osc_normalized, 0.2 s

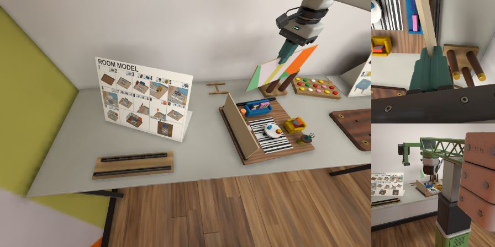R 961 -199 283, 1 -4 -100, 93 37 0, 4. Base. Head -3 57. Camera 512 191 560, 54 -3 -84, -5 -100 0

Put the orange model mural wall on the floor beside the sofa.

[0.055, 0.086, -0.268, -0.003, -0.004, -0.128, 0.99, 0.000, 0.000, 0.000, 0.000, 0.000]
